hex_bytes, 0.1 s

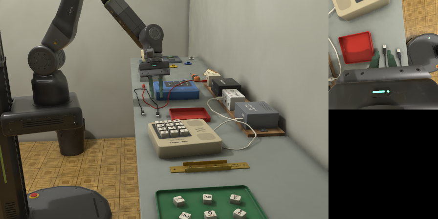R -27 360 1199, 9 93 -35, -100 9 -2, 22. Base. Camera 1242, 0 33 94, 100 0 0

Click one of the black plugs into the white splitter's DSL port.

7FD8078377FA80081FCD5800800800
